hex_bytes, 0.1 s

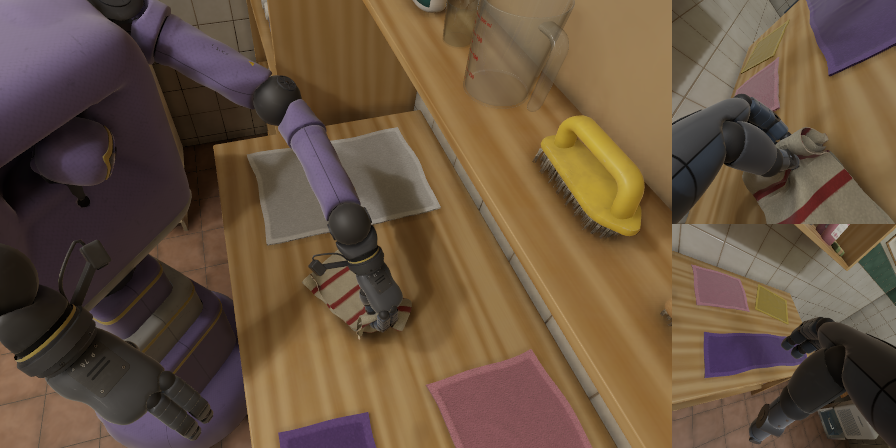R -188 486 139, 0 100 0, 86 0 -51, 83, tips 17 -11 104, 26 92 107, 7 92 107. L 74 763 361, 2 100 0, -63 2 78, 0, tips 17 -32 107, 26 -45 107, 7 -45 107. Camera 821, 0 80 61, 100 0 0

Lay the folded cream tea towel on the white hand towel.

8008008008008008000008008008008008008008008008008177CE84E8A77FE7D6FFA800800800800800800800800800
